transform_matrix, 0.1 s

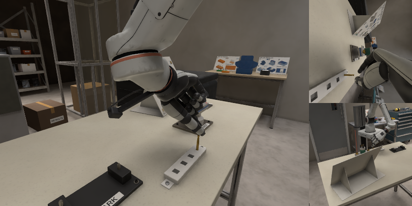R 464 -358 92, -58 -29 -76, 32 -94 11, 4, tips 21 48 177, 22 85 179, 9 61 106, -14 57 93, -30 55 85. Base. Camera 417 90 296, 36 -88 -30, -93 -38 0
matrix: 0.751 0.318 -0.578 0.464 0.177 -0.941 -0.287 -0.358 -0.636 0.114 -0.764 0.092; gripper: 0.004; thumb: 0.021 0.048 0.177; index: 0.022 0.085 0.179; middle: 0.009 0.061 0.106; ring: -0.014 0.057 0.093; little: -0.030 0.055 0.085
base: 0.000 0.000 0.000

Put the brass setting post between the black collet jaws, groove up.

matrix: 0.747 0.316 -0.585 0.463 0.180 -0.943 -0.280 -0.357 -0.640 0.104 -0.761 0.090; thumb: 0.021 0.049 0.177; middle: 0.009 0.062 0.106; little: -0.030 0.056 0.085
